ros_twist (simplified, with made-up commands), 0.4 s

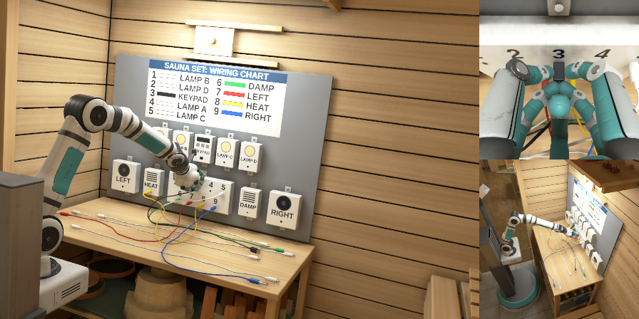R 773 -112 153, 78 0 -63, -50 -59 -63, 18, tips 0 -24 147, 24 -8 147, 4 4 145, 13 -17 93, -6 -3 145. Base. Camera -893 -927 609, 92 35 -17, 37 -92 11

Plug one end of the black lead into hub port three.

twist: {linear: {x: -0.001, y: -0.001, z: 0.001}, angular: {x: 0.00, y: 0.00, z: 0.00}}
gripper: {position: 0.023}
thumb: {thumb_x: 0.000, thumb_y: 0.000, thumb_z: 0.000}
index: {index_x: 0.000, index_y: 0.000, index_z: 0.000}
middle: {middle_x: 0.027, middle_y: 0.032, middle_z: 0.017}
ring: {ring_x: 0.000, ring_y: 0.000, ring_z: 0.000}
little: {little_x: -0.041, little_y: -0.016, little_z: 0.019}
cmd_vel: {linear: {x: 0.000, y: 0.000}, angular: {z: 0.000}}
